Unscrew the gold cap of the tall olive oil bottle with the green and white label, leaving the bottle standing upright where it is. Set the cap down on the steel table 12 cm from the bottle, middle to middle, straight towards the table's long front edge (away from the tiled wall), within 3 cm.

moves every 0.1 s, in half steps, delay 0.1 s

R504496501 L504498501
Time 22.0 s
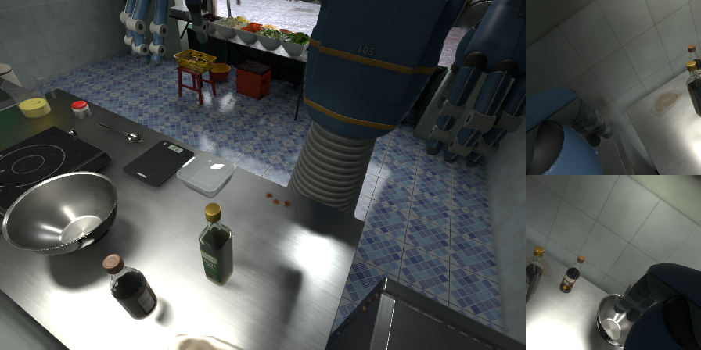C545 R452566426500600500452500412154t526483696i537667699m507668700r478668694e451491565 L592568356500600500548500588154t527517696i537333698m507332700r478331694e714468405

Ri499500500m500497500
Ri496500500m500469498r500484502
R504496501i493500499m501431477r500434490
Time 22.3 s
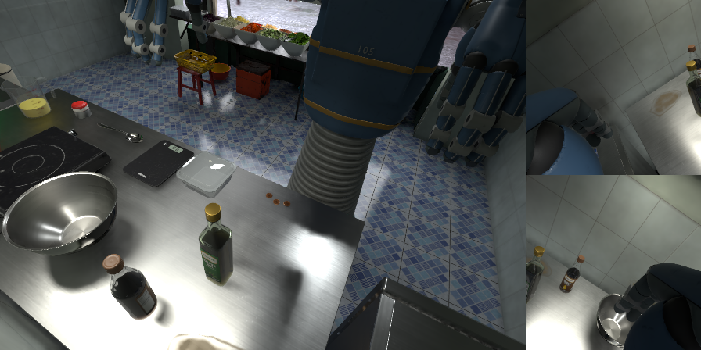C545 R452566426500600500452500412154t526483696i536667698m507665700r478668694e451491565 L592568356500600500548500588154t527517696i537333698m507332700r478331694e714468405

Ri492500499m503415440r502407454
Ri494501499m503440433r504422417
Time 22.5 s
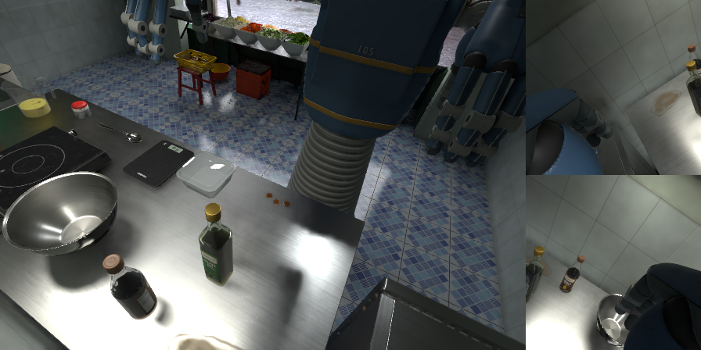C545 R452566426500600500452500412131t526483696i531666698m507612686r478620690e451491565 L592568356500600500548500588154t527517696i537333698m507332700r478331694e714468405

Rm503475454r504465428
Ri499500500m501494482
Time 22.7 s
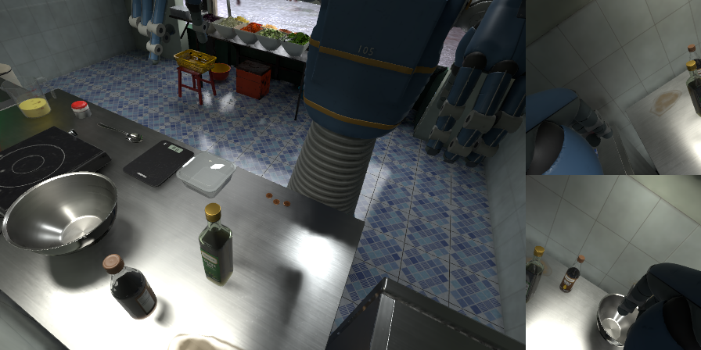C545 R452566426500600500452500412111t526482696i527668697m510571630r481564618e451491565 L592568356500600500548500588154t527517696i537333698m507332700r478331694e714468405

Rm500498490r500500489
Rt500501500i500499500m500500493 Lt500499500i500501500m500501500r500501500
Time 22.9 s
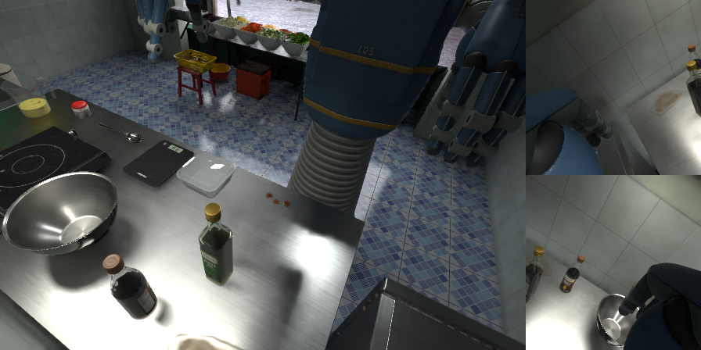C545 R452566426500600500452500412110t526482696i527667697m510570625r482564608e451491565 L592568356500600500548500588154t527517696i537333698m507332700r478331694e714468405

R506500494498504499500t500509502i499491503 L497504497501500504500t500491502i500509501m500509500r500509500
R513504481496510499500t500514502i499486502 L486514487505500510500t500489501i500512501m500512500r500512500
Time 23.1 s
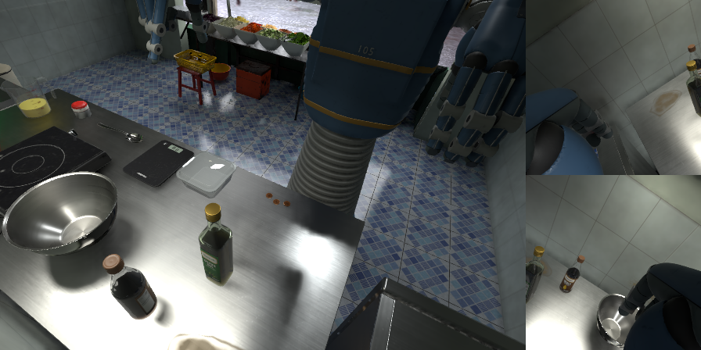C545 R452566426500600500452500412110t527483696i527666698m510570621r481564607e451491564 L592568356500600500548500588154t527516697i537335699m507333700r478332694e714468405

R521510463492520499500t500514501i500482501 L472530471509500516500t500484501i500514500m500512500r500512500
R527514446488528498500i500488500 L457544458513502523500t500488500i500512500m500512500r500512500
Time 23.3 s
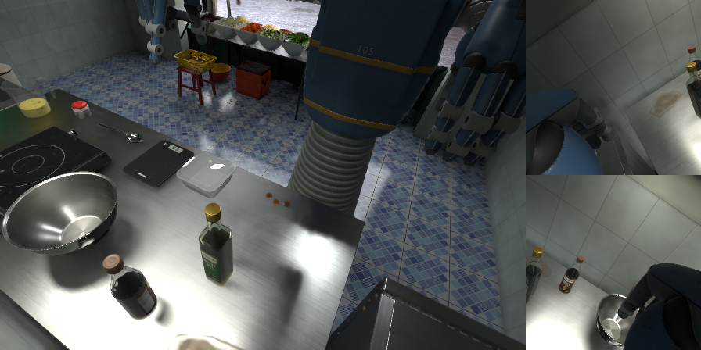C545 R453566424501600499449499414095t526492698i526655700m511570620r481564607e451489562 L590569355498600501548500588138t527507698i537344700m507342700r478342694e713470403

R534520431486536497500t500504500i500489500 L445558445518502529500t500488500i500512500m500512500r500512500e484568435
R537524422484542497500i500487500 L435566438519502536500t500488500i500513500m500512500r500512500e483584427
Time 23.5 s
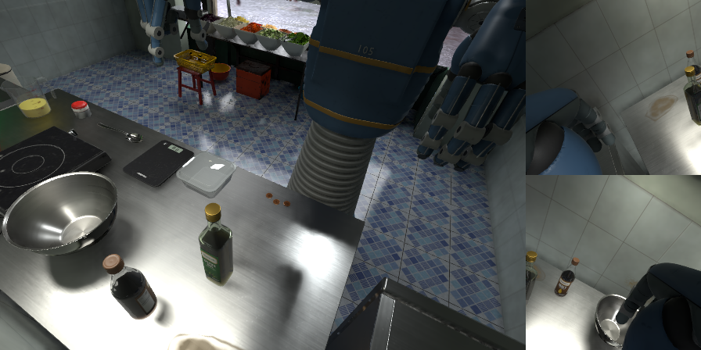C545 R455568419501600495442497419083t527500701i527647700m511570620r481564607e453485556 L586573351492600505549499587121t527498698i537353700m507350699r478349694e712474398

R542524415482544496500t500503498i500488500 L430570434521500539500t500489500i500510500m500512500r500512500e479592425
R542526413480546495500t500510500i500489500 L428572433520500541500t500496500m500505500r500505500e476598427
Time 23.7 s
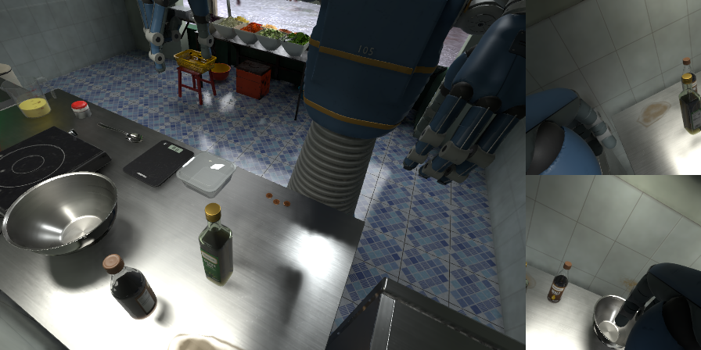C545 R457570412502600491432495427079t526499698i527637700m511570620r481564607e455481548 L580578347484598512550498587106t527491698i537361700m507358700r478357694e711481392

R542526413480546495500t500512500i500488500 L425574434519500542500t500497500i500502500m500505500r500505500e471604429
R542526413479546495500t500511500i500488500 L425574434519500542500t500498500i500503500m500501500e469610430
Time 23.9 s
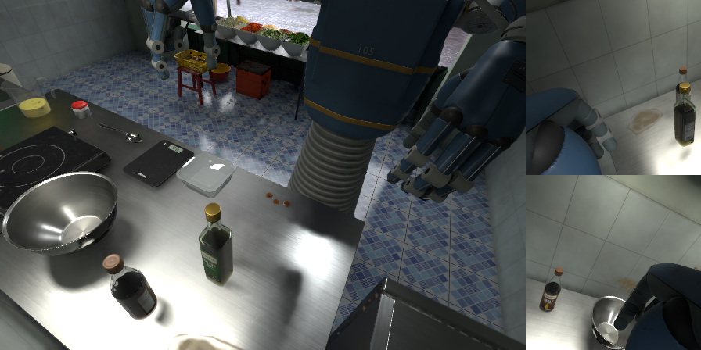C545 R461573403502599485421492439066t527508698i527629700m511570620r481564607e458478538 L571586340472594520551497586099t527488698i537364700m507362700r478362694e709489387

R542526413480546495500t500510500i500488500 L426576433519498542500t500487500i500508500m500504500e464620431
R542526415480544495500t500511500i501489500e545498355 L426574433517498542500t500497500i500502500m500501500e459622435
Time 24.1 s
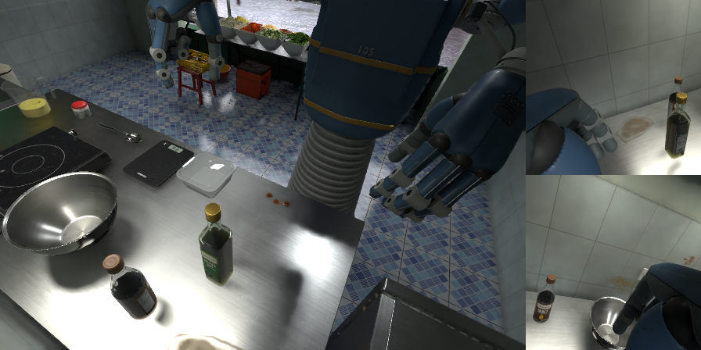C545 R464575397501598481415490448058t527512698i527623700m511570620r481564607e462476527 L565591337465590525552496585096t527486698i537366700m507363700r478364694e706498382

R540526419482542496500t500511500i500495500e548506360 L429572436516496539500t499502500i500497500m500501500e454620444
R538524426482538496500t500511500i500495500e548514371 L433566443515496537500e453620452
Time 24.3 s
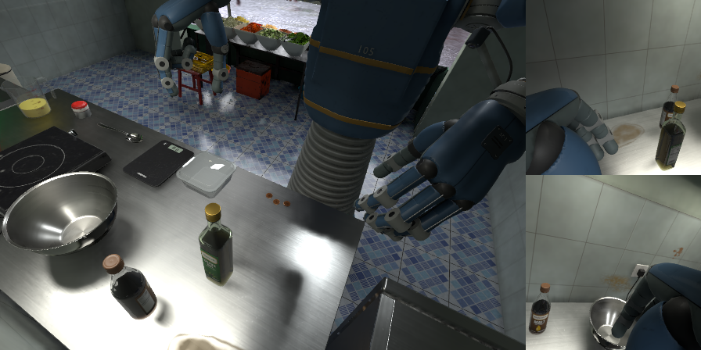C545 R467577389499597476409489460048t527519698i527616700m511570620r481564607e465475516 L559597332456584531553496585088t527481698i537369700m507365700r478364694e704508377

R533522433484536497500t500511500e549516379 L437560449514496534500t500503500e453626457
R532520437484536497500t500511500e550522384 L435558455512496532500e453634463
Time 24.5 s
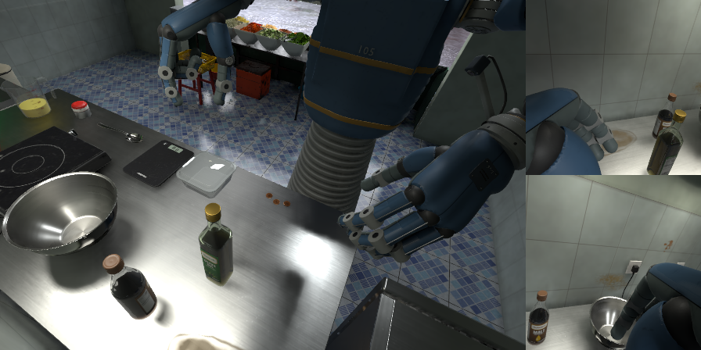C545 R470580381497596471404489474039t527528698i527614700m511570620r481564607e469476507 L551603326447576537554497584095t526485698i537365700m507365700r478364694e701517373

R532520437484534497500t500506499i500493499m500500499r500501499 L434558457513496530500e449642470
R531522433484536497500t500505500i500499500m500500499r500501500 L429562459513496530500e441654474
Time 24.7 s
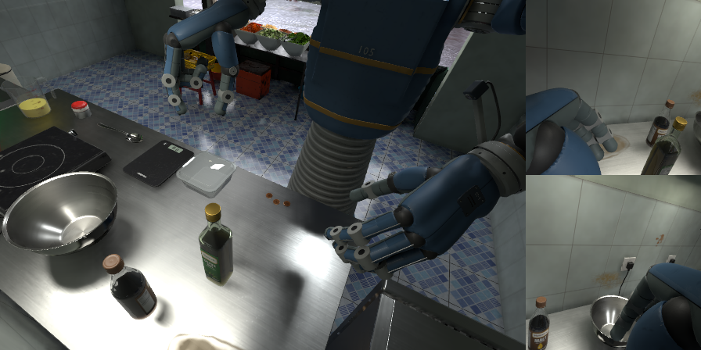C545 R472581377495595468402489482033t527533698i527613700m511570620r481564607e474477499 L547606324443572539554498584095t526485698i537365700m507365700r478364694e698528371

R533524427484538497500m500500501 L424568464515496530500e428662482
R535524423485540495500m500500501 L416570467515496530500e415664490
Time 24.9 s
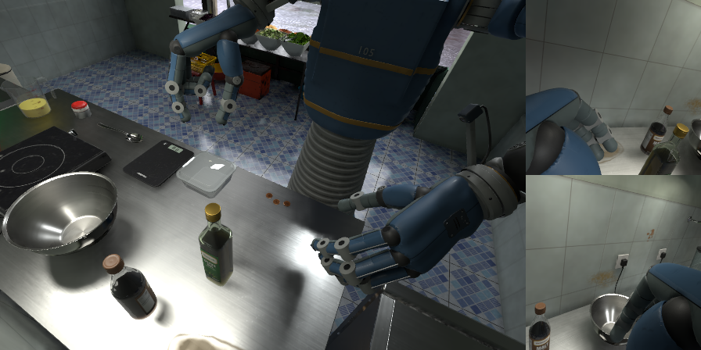C545 R475584369492593464401490496030t526535698i527612700m511570619r481565606e478479490 L539612320437564543555498583095t527485698i537365700m507365700r478364694e693540369

R538526418483542494500 L408574473515496530500e403670505
R541528417480544495500 L401576481515494530500e387672515
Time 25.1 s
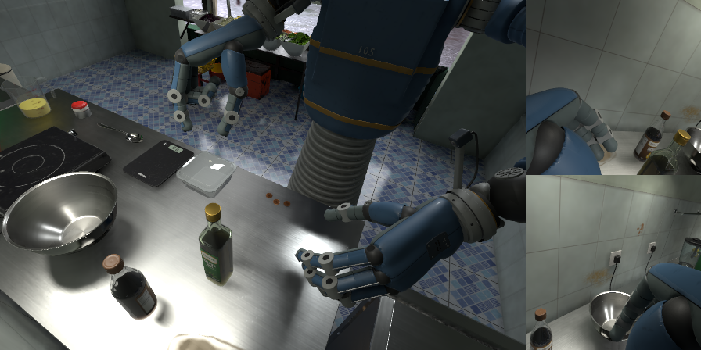C545 R477585364490592462401491505029t527536698i527613700m511570620r481565607e484483481 L534617317433559546555498583095t527485698i537365700m507365700r478364694e686552369

R542528415480544495500r500499500 L396574490513494530500e373666526
R542528415480544497500 L396574496512494527500e360654539
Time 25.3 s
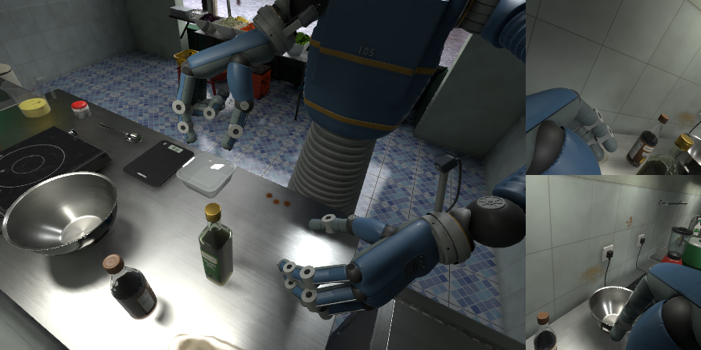C545 R480588356486590459402493518029t527536698i527613700m511570620r481565607e491487471 L525622315429551549556498583095t527485698i537365700m507365700r478364694e677565370

R539526422482540496500 L402570503511494523500e356630546
R534522431482536498500 L412560504510494520500e356606552
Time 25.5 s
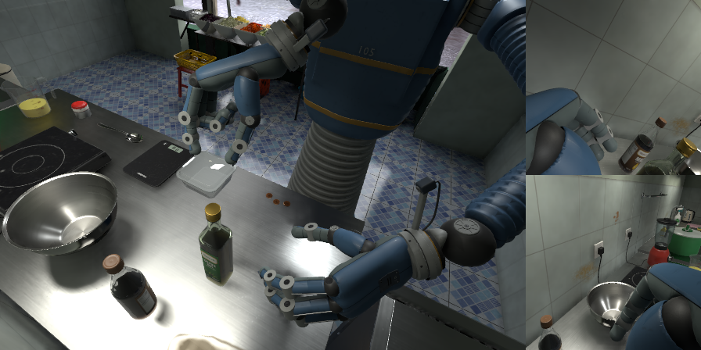C545 R483590349481588457405495531029t527536698i527613700m511570620r481564607e498493463 L517628315426544551556499583095t527485698i537365700m507365700r478364694e667576373

R526516448486528497500 L430548506508494515500e369578550
R519510462488520498500 L447534507506494513500
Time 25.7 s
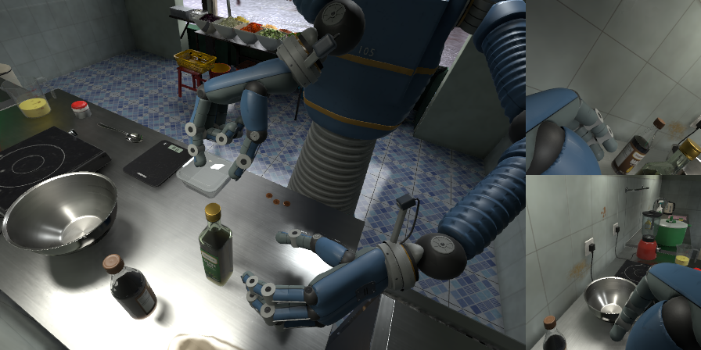C545 R486592342477587456409498542029t527536698i527613700m511570620r481564607e505498456 L510633315424538552556500583095t527485698i537365700m507365700r478364694e658582377

R512504479492510499500 L468518508
L484506509
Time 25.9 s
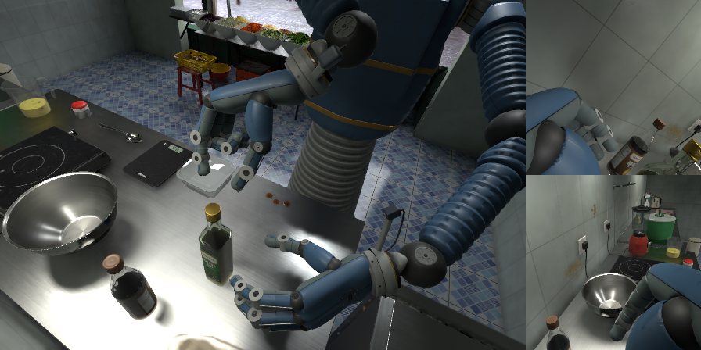C545 R487593339475586455412499547029t527536698i527613700m511570620r481564607e508501454 L505636315422535552556500583095t527485698i537365700m507365700r478364694e652586379

hold
hold
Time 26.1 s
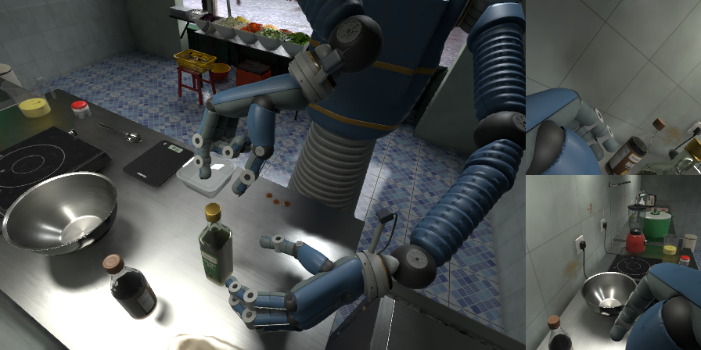C545 R487593338475585454412500548029t527536698i527613700m511570620r481564607e508502453 L504637315421534552555500584095t527485698i537365700m507365700r478364694e652586380

hold
hold
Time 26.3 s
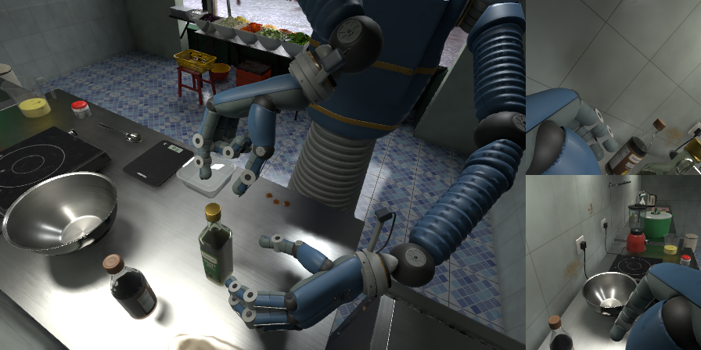C545 R488593338475585454412500548029t527536698i527613700m511570620r481564607e508501454 L504637315421534551554500584095t527485698i537365700m507365700r478364694e652586380

hold
hold
R499494508
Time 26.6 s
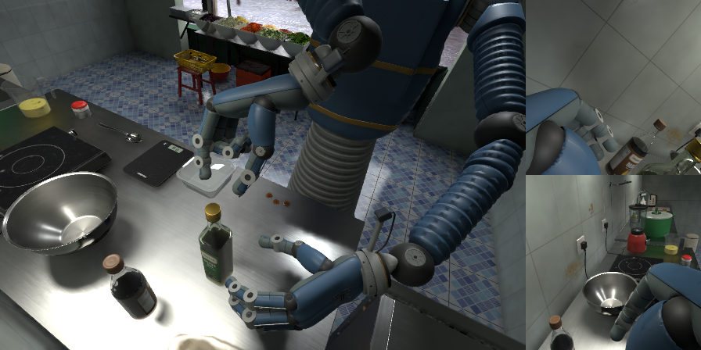C545 R487594338475585454412500547029t527536698i527613700m511570620r481564607e508501454 L504637315421534551554500584095t527485698i537365700m507365700r478364694e652586380

hold
R499494508
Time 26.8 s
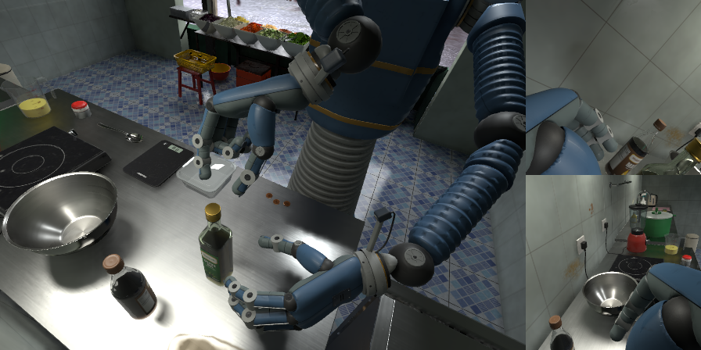C545 R487593338475585454412500547029t527536698i527613700m511570620r481564607e508501454 L504637315421534551554500584095t527485698i537365700m507365700r478364694e652586380

hold
R498496506
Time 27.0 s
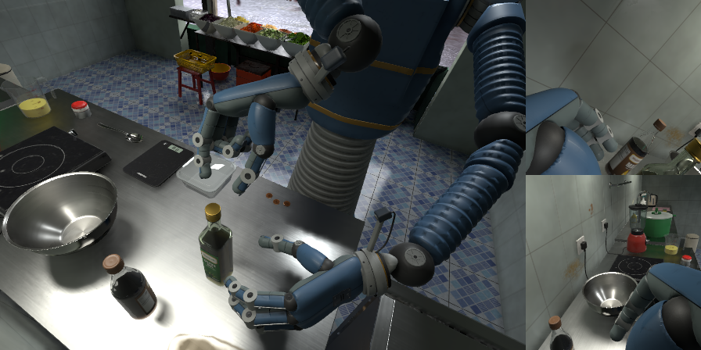C545 R487593338475585454412500547029t527536698i527613700m511570620r481564607e508501454 L504637315421534551554500584095t527485698i537365700m507365700r478364694e652586380

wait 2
R497502501 L491498514
R496510499 L480500521
R494518494 L466506533
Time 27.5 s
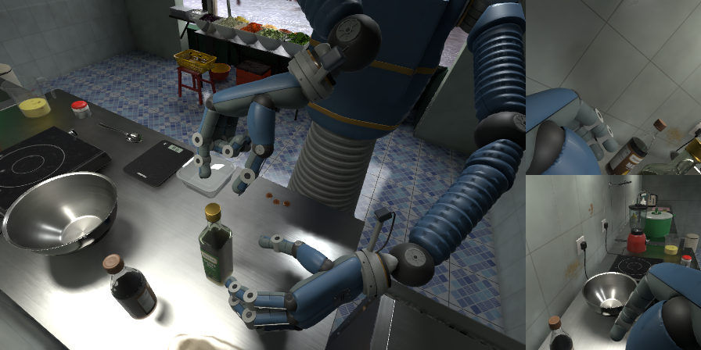C545 R487593338475585454412500547029t527536698i527613700m511570620r481564607e508501454 L503637315421534551554500584095t527485698i537365700m507365700r478364694e651587380

R491526489498502499500 L454510537
R490530486 L445516545498500499500
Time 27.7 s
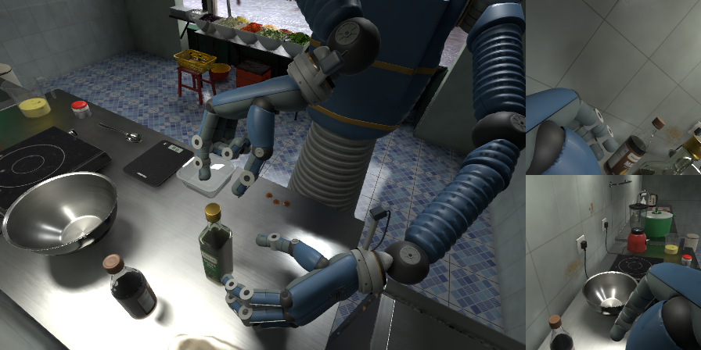C545 R487595337475585454412500548029t527536698i527613700m511570620r481564607e508503453 L500638318421534551554500584095t527485698i537365700m507365700r478364694e649587381

R489534483 L440518547t500497500i500503500m500503500r500503500
R489534483 L442518548t500492500i500505500m500502500
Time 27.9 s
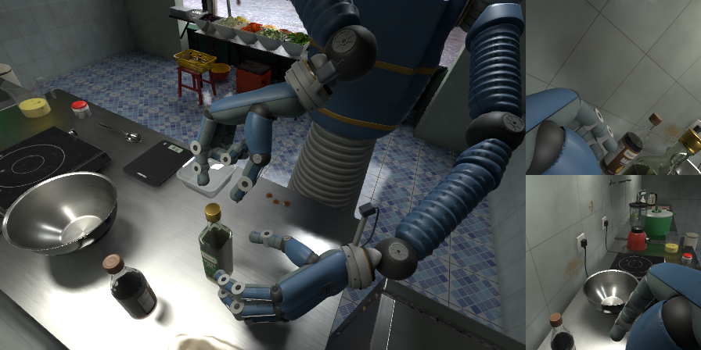C545 R486598336475585454412500548029t527536698i527613700m511570620r481564607e509506451 L496640321421534551554500584095t527485698i537365700m507365700r478364694e645588383

R489536483 L447516543t500497500i500503500m500503500r500503500
R490532486e512562477 L456514536m500501500r500504500
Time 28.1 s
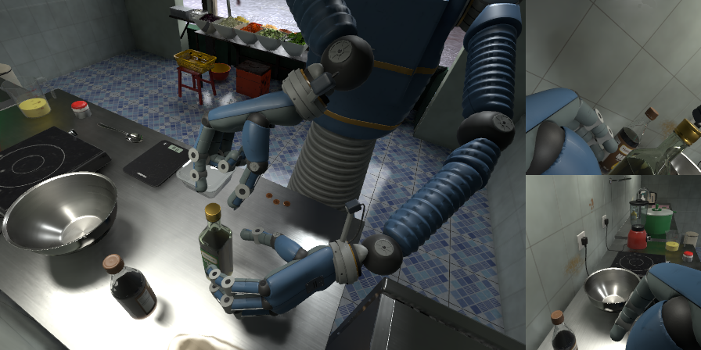C545 R485601334475585454412500548029t527536698i527613700m511570620r481564607e510509450 L491642324421534551555500584087t527481698i537368700m507367700r478366694e641589384

R491528489 L464510530t500491499i500506500m500504499r500507500
R492522491 L475506523t500498500i500503500m500503500r500503500
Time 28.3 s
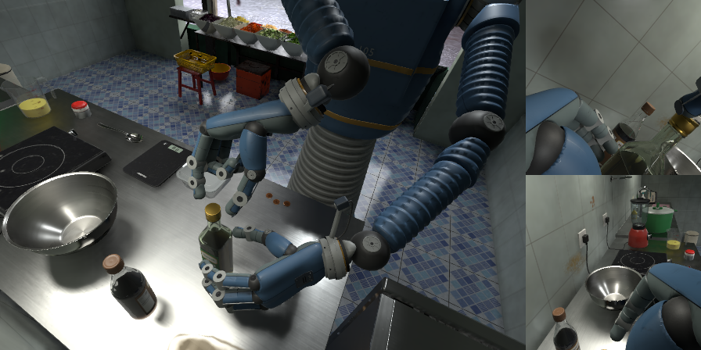C545 R484604332475585454412500548029t527536698i527613700m511570620r481564607e511512449 L487643326421534551555500584087t527481698i537369700m507368700r478369694e638590386

R496516494 L483502520t500496500i500505500m500505500r500504500
Lm500504500
